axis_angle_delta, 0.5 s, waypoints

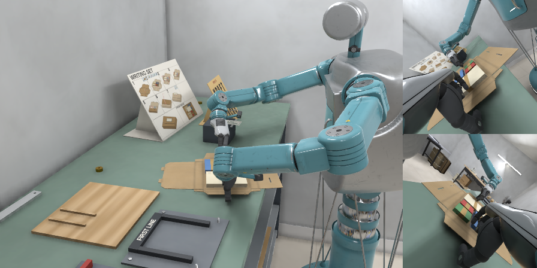R 506 53 11, -4 24 -97, -18 95 24, 36, tips 15 12 112, 15 82 113, 6 44 74. L 456 314 11, 4 -24 -97, -18 95 -24, 37, tips 15 -11 113, 15 -83 113, 6 -44 74. Base. Camera 336 1349 583, 18 -92 -35, -98 -19 -1

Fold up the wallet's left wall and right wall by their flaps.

right position: -0.6 3.0 0.1; gripper: 3.6; thumb: 0.0 0.0 0.0; index: 0.0 0.0 0.0; middle: 0.0 0.0 0.0
left position: 0.6 -2.8 0.2; thumb: 0.0 -0.1 0.0; index: 0.0 0.0 0.0; middle: 0.0 0.0 0.0
base: 0.0 0.0 0.0
